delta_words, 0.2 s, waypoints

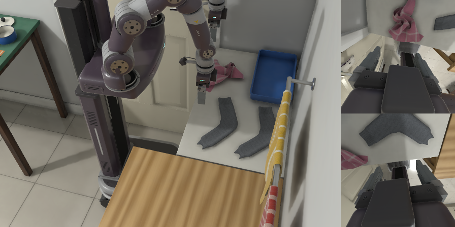R 88 1107 1083, 0 100 0, -23 0 -97, 94. L 150 1045 1388, 0 100 0, -23 0 -97, 94. Base. Camera 2070, -3 75 66, 100 4 0

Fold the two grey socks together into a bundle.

R left 2 near 1 tipaway 0 L left 2 up 1 near 1 tipaway 0 B528523489
